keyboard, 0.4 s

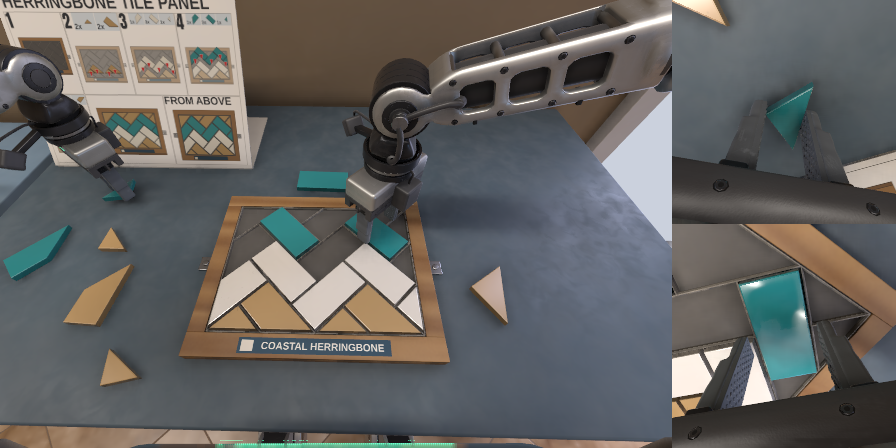R 68 360 276, 0 100 0, 72 0 70, 56. L -404 378 371, 0 100 0, -81 -1 59, 30. Base. Head 0 53. Camera 405, 0 80 61, 100 0 0

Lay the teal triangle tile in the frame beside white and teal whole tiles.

R> d36 r43 w58 q18 z17 L> d63 r28 s19 e18 x10
